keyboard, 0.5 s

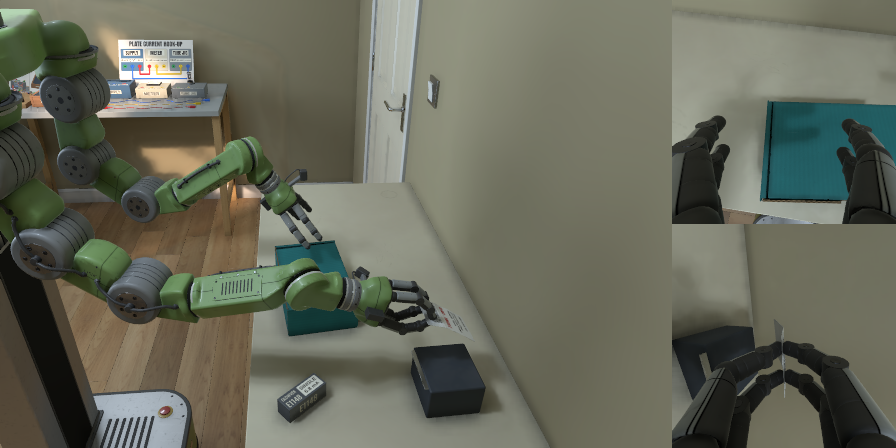R 187 623 736, 93 34 12, 33 -94 4, 0, tips 19 -6 145, 18 5 146, -18 6 146, -18 -5 146. L -62 650 1101, 57 81 12, 22 0 -98, 126, tips 18 73 147, 18 -73 146, -18 -73 147, -18 73 146. Base. Camera 1604, 1 50 86, 100 -2 0

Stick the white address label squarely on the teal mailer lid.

R> d2 f2 w2 L> d2 f2 w2 B -1 -1 0.0
